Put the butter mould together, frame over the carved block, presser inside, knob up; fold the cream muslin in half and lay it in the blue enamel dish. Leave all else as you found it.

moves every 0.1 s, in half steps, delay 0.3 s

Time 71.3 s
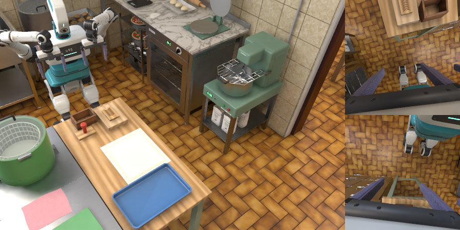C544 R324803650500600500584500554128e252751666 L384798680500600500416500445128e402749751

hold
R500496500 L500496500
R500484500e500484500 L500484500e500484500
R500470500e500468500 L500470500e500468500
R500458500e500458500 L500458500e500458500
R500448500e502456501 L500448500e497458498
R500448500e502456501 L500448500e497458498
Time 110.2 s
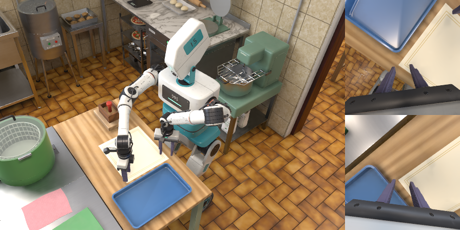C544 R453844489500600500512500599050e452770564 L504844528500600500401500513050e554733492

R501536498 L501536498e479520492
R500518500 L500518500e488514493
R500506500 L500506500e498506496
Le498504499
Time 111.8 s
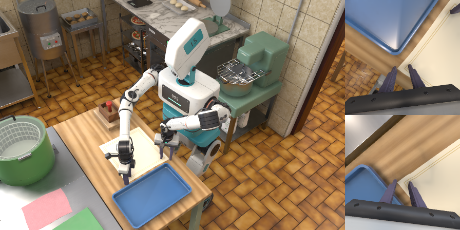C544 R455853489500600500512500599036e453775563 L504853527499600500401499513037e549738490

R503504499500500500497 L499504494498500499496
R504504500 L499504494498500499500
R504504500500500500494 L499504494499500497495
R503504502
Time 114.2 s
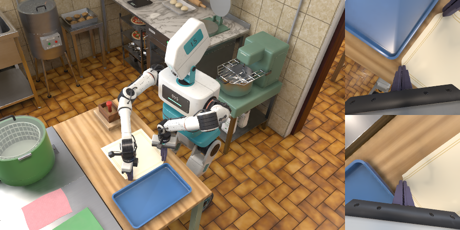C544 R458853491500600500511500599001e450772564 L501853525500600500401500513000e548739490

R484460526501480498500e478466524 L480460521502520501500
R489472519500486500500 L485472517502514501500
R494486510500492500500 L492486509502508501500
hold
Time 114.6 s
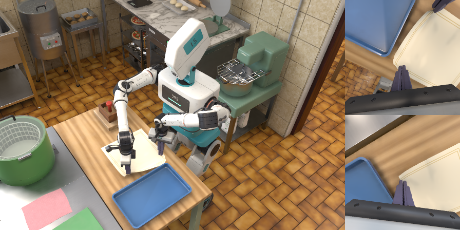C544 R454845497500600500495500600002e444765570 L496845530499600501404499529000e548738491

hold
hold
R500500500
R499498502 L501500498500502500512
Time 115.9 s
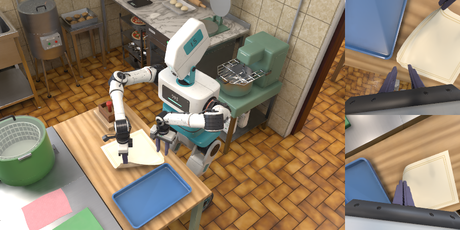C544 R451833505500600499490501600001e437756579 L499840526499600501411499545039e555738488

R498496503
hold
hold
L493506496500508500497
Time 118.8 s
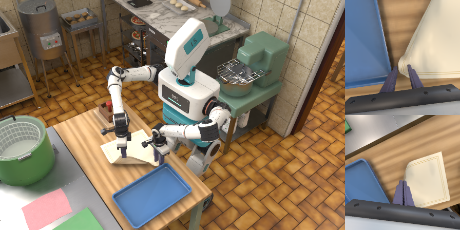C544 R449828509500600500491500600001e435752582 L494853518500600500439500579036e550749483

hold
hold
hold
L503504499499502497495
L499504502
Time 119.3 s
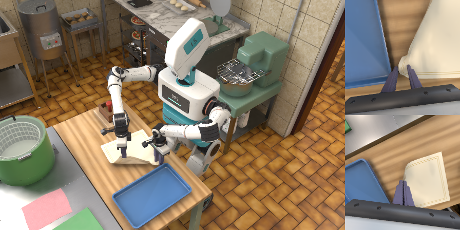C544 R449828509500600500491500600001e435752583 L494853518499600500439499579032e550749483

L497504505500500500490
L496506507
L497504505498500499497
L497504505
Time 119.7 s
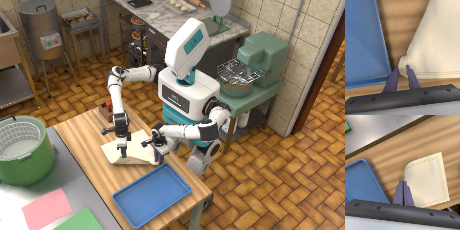C544 R449828509500600500491500600001e435752583 L494853518500600500439500579018e550749484

L497506505501500498496
L497506505
L497504505500500500497
L496504507
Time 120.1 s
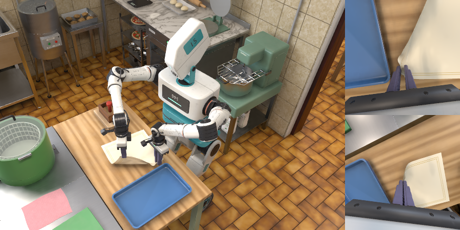C544 R449828509500600500491500600001e435752582 L493853520500600500439500579010e548749484

L497504505500500500495
L497506505
L496506507
L496504507
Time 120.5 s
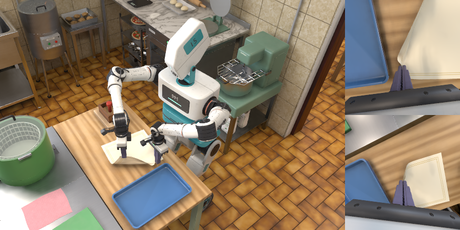C544 R449828509500600500491500600001e435752582 L492853520500600500439500579002e547749484

L496504507
hold
hold
hold
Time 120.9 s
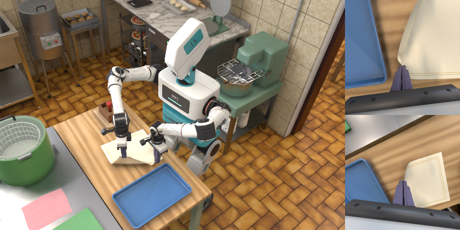C544 R449828509500600500491500600001e435752583 L492853521500600500439500579002e546749485

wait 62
R487502502500494500500 L491484511500504500500
R476504504500488500500 L485460521500506500500
R469506509500484500500 L479448530500506500500
R468506513500480500500 L476448535500508500500e484474523
R470508519502474501500 L474456538500508500500e476476528
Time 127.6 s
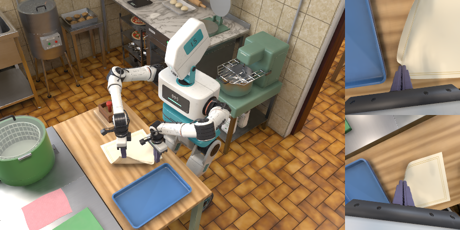C544 R448828509500600500489500599001e435752583 L491852523500600500440500580002e545748485

R471510524502468501500 L472466542500506500500
R472512530500464500500 L472474546500504500500
R470512533500462500500 L470478549500504500500
R470514538500464500500 L469484551500504500500
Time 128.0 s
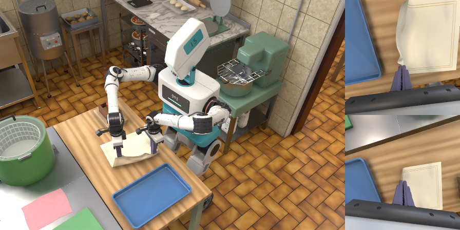C544 R441829512500600500474500597001e431754586 L486841530500600500444500583002e542743490

R470516538500464500500 L467492550500504500500
R472518539500462500500 L470500549e460500534
R473518540500462500500 L472506546e463500534
R474518543502464501500 L473512544e464504532
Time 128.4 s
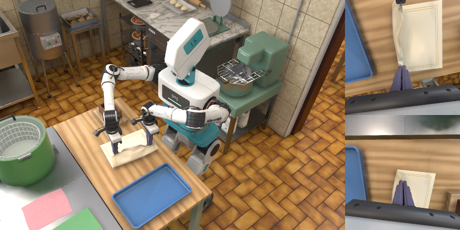C544 R435832519500600500449500586001e425756593 L479836540500600499447500585002e534742497

R473520544502464501500 L472516546e461510533
R473522544501464498500 L473518544502500501500e463512534
R472524542501464498500 L473520544
R473530540500466500500 L475526541
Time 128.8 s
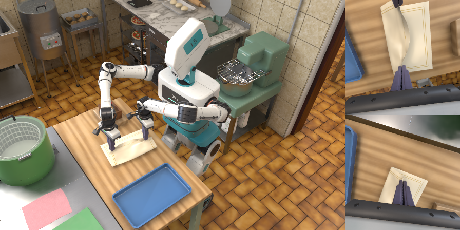C544 R429836528500600500427500568001e420758602 L473837551500600499448501585002e525742504

R476534539500468500500 L476532539
R477540538500472500500 L479538534
R477544533500474500500 L483540532
R481540528500478500500 L485538528e474532519
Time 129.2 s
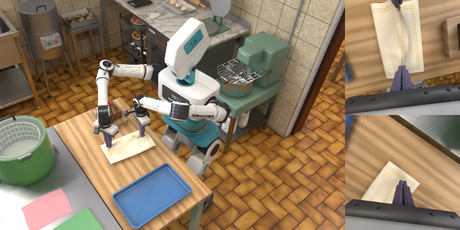C544 R423842537500600500411500546001e415761611 L467842560500600500447500585002e517746512

R485530521502482501500 L487530520e479538508
R493516512500490500500 L493516512
R498506503500496500500 L498506503
hold
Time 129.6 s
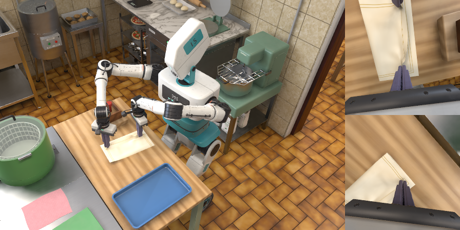C544 R418850544500600500404500528001e412766617 L463850567500600500447500585002e510752518

hold
hold
hold
Le498526485
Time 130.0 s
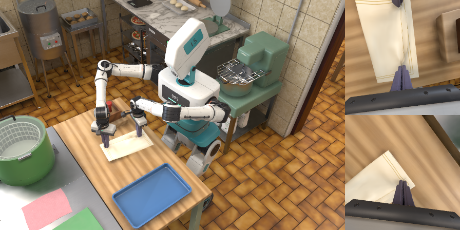C544 R417852546500600500403500523001e412767618 L463852569500600500447500585002e509755518

Le496552472
L500500500e497562470
Le496566476
Le499566478
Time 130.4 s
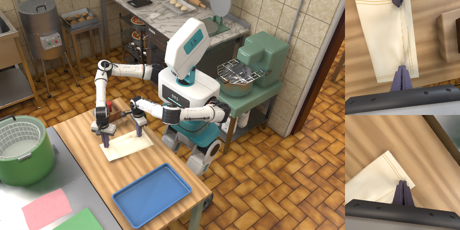C544 R417852546500600500403500523001e412767618 L463852569500600500448500585002e509757516

Le500566484
R499500502e502494501 L499500502e496566491
R493498507 L492500509e491544506
R490500513500500500510 L487500518500500500510
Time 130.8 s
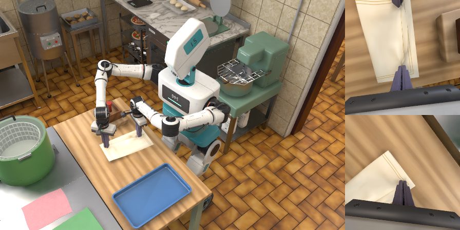C544 R417853546500600500403500523001e412767618 L463852569500600500447500585002e508771511

R493502512500500500508 L491502515500502500508
R497500505500500500516 L497500505500500500516
R500496500
R501496498500500500514 L500496500499500502524
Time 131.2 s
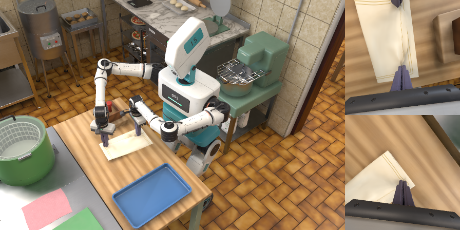C544 R416852548500600500403500523002e412765620 L461852571500600500447500585002e507780511

hold
R500494500500502500500 L499494502
R498472503500508500500 L500472504
R498448503500514500500 L500448504
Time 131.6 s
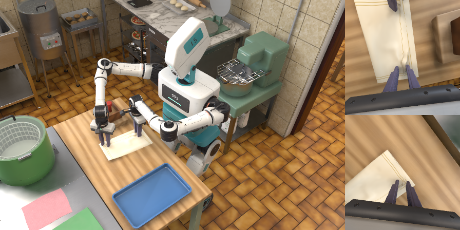C544 R416852548500600500403500523025e412765620 L461852571499600500447500585026e507780512

R503440495500522500500 L506440499
R509448482500530500500 L513448489
R515468467500534500500 L522468479
R521486461500534500503 L529486471501500498503
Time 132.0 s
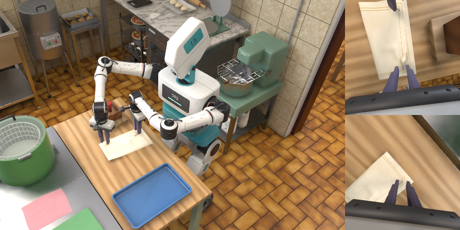C544 R416844548500600500405500531025e412763622 L461844572499600500448500585026e506777512

R523496458500534500500 L530496469
R523500455500534500510 L532500468500500500510
R525504452500534500500 L535504465e530496462
R527508448500534500519 L539508463498498499512e533494462
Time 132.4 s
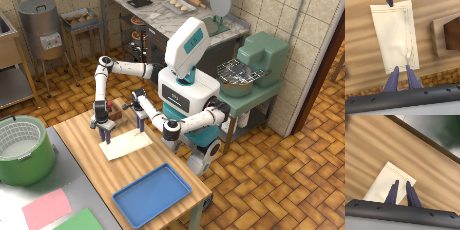C544 R419838541500600500415500553025e414759616 L466838567500600500448500585026e510774507

R529512445500534500500 L540512461
R527514444499534502506 L539514463501500498506
R523514455499526502500 L532514470501500498500
R516510470500518500500e516498470 L522510479
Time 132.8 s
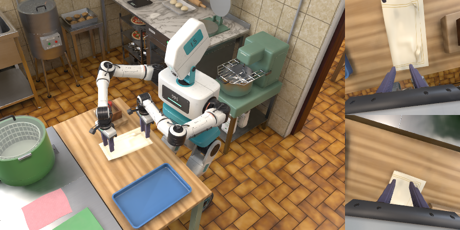C544 R425839531500600501432500573048e417760606 L474839560499600500447500585048e516774499

R507506485498510499500 L512506488
L505502496
R500500500
hold
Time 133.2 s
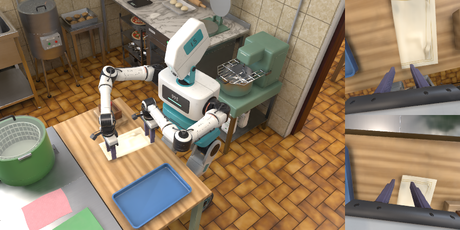C544 R429842522500600501447499585054e422760595 L480842554500600500447500585054e522775492

hold
hold
R500516507505500503492 L493516503503500502493
R499532513509500505500 L490532505507500504500
R498544511 L493542503507502504500
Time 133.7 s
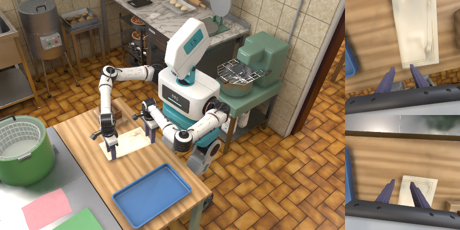C544 R429842522500600500447500585054e422760595 L480842553500600500447500585054e523775492

R500544504 L496544502
R501538503 L499538502500500500500
R500526500 L500526500
R500512500 L501512498
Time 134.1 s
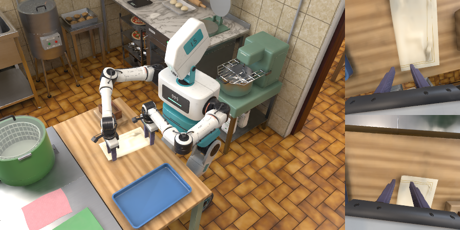C544 R429848523498600504447496585046e422762594 L479848554498600504447496585047e524779491

R500504500 L500504500
hold
R500504500502502501495 L500504500500500500494
hold
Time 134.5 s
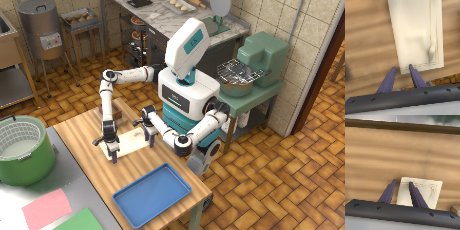C544 R429853524498600503447496585046e422765593 L479853554498600503447496585047e524782491

R498504499500500500500
hold
R497504501500500500495 L498504503502500501494
R495504504 L496504507
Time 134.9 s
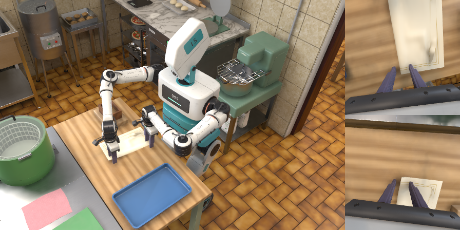C544 R429853524498600504447496585042e422765593 L479853554498600502447497585042e523782491

R493504507502500501495 L494504510503500502494
R492504509 L493504512
R492502509502500501490 L494504510502500501491
R492502509502500501490 L493504512502500501490
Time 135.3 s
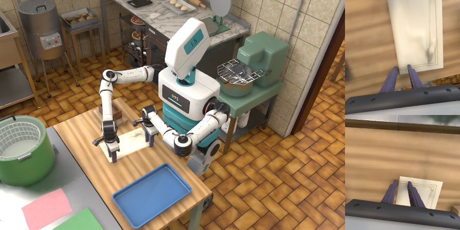C544 R429853523498600503447497585036e422765593 L479853554498600502447497585037e523782491

R495502509500500500497 L496504507502500501497
R496502507 L497504505
R497502505502500501496 L497504505500500500495
R497502505 L496504507
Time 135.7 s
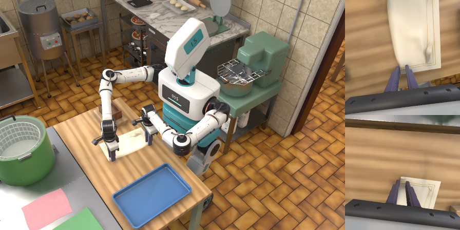C544 R428853525498600503447496585021e421765594 L478853556498600503447496585021e522782492

R497502505500500500495 L497504505500500500496
R494502506 L499504506
R495504504500500500497 L499504506500500500497
R497504505 L496504507
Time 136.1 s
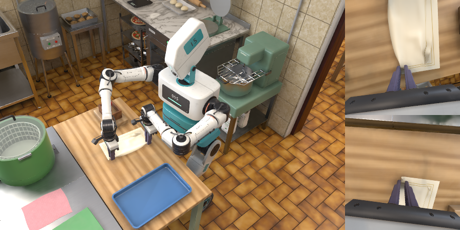C544 R428853526497600504447495585014e421765595 L477853557497600503447496585014e521783493

R497504505 L497504505501500498495
R496504507 L497504505
R496504507 L497504505
R497504505 L496504507
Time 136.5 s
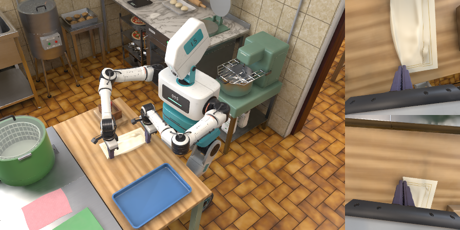C544 R427853527497600504447495585002e420765596 L476853558497600503447496585002e520783494

R497504505
L500504504
hold
hold
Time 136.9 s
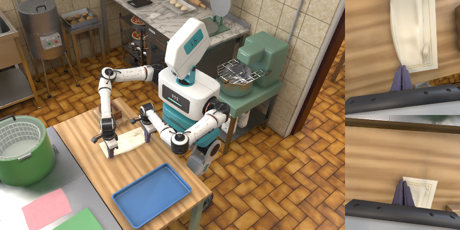C544 R426853528497600504447495585002e420764597 L475853559498600504447496585002e520783495

hold
R499480502499500497500 L500482500498500499500
R502458501496500495500 L498460499495500497500
R503448499493500496500 L499450497495500497500
R503456499 L501454498495500497500
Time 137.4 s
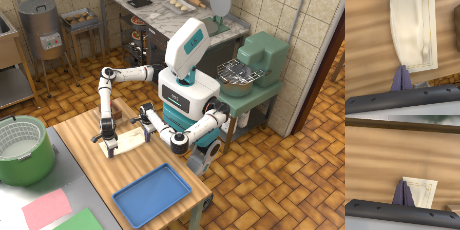C544 R426853529497600504447495585002e419764598 L475853559497600504447496585002e519783495

R501474498498500499500 L501474498
R501492498 L500492500
hold
hold
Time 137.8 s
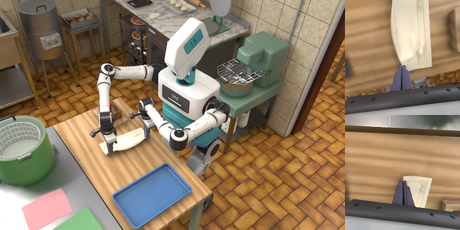C544 R426844529500600501447499585002e419761601 L475844559499600500447499585002e518777497

hold
hold
R505472491497500498500 L506472490497500498500
R511440481491500495500 L511440481491500495500
R518414471488500493500 L517416473488500493500
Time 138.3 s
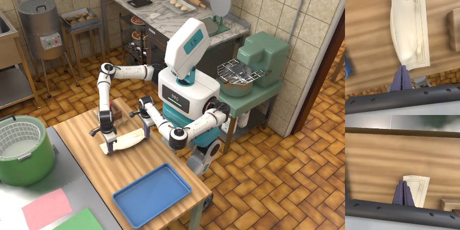C544 R427843529500600500447500585002e419760602 L475843559500600500447500585002e518777497

R523406467486500492500e511466505 L522406464486500489500e511418509
R531406453481500489500e512468503 L529406452481500486500e524388515
R536412445476500485500 L535412446476500485500e532380524
R529432452480500487500 L531432453480500487500e532402524
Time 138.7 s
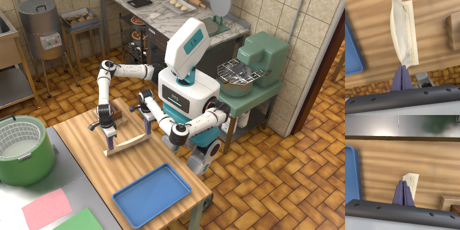C544 R429829524504600494447508585002e419757603 L478829554503600493447507585002e518770497

R522452464485500491500 L522452464486500489500e525434520
R513476480493500493500 L511476478493500493500e513466513
Le504490505
L500500500
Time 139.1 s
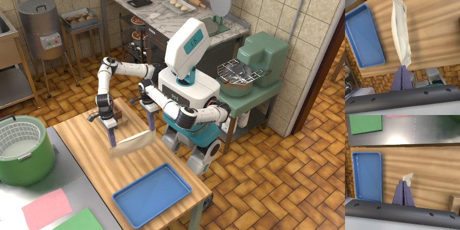C544 R436812514513597479449525582002e422751603 L485812544513597479449525582002e525747501

hold
L500500500
hold
hold
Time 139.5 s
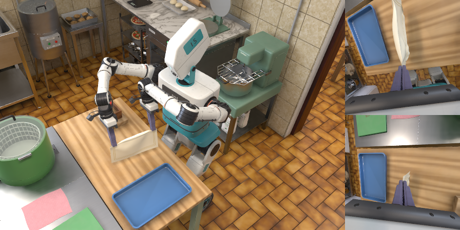C544 R437810512515596477449527582002e422751602 L485810542515596477449527582002e526742503

hold
hold
hold
hold
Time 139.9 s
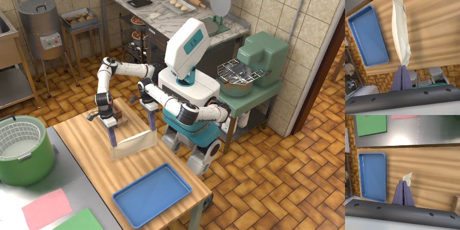C544 R437810512515596477449527582002e422751602 L485810542515596477450527582002e526742503

hold
hold
hold
hold
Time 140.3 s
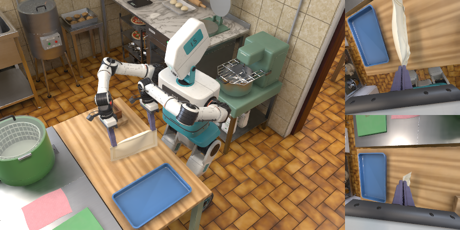C544 R437810512515596477449527582002e422751602 L485810542515596477449527582002e526743503

B500500501
B500500509
B500500522
R502500497 B500500536
B500500549
